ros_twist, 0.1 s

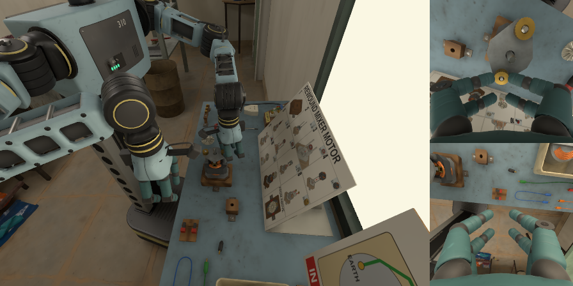R 403 -299 251, 0 0 -100, 37 -93 1, 24, tips 19 -20 131, 19 20 131, -19 21 131, -19 -20 131. L 469 -53 126, -1 0 -100, -58 81 0, 15, tips 18 16 110, 19 -16 109, -19 -14 109, -19 14 109. Base. Camera 611 -478 619, -29 65 -70, 94 34 -7

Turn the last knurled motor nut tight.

right_twist: {linear: {x: 0.000, y: 0.000, z: 0.000}, angular: {x: 0.00, y: 0.00, z: 0.00}}
right_gripper: {position: 0.024}
right_thumb: {thumb_x: 0.000, thumb_y: 0.000, thumb_z: 0.000}
right_index: {index_x: 0.000, index_y: 0.000, index_z: 0.000}
right_middle: {middle_x: 0.000, middle_y: 0.000, middle_z: 0.000}
right_ring: {ring_x: 0.000, ring_y: 0.000, ring_z: 0.000}
left_twist: {linear: {x: 0.001, y: -0.040, z: -0.003}, angular: {x: 0.00, y: -0.03, z: -2.09}}
left_gripper: {position: 0.013}
left_thumb: {thumb_x: 0.000, thumb_y: 0.000, thumb_z: 0.000}
left_index: {index_x: 0.000, index_y: 0.000, index_z: 0.000}
left_middle: {middle_x: 0.000, middle_y: 0.000, middle_z: 0.000}
left_ring: {ring_x: 0.000, ring_y: 0.000, ring_z: 0.000}
cmd_vel: {linear: {x: 0.000, y: 0.000}, angular: {z: 0.00}}
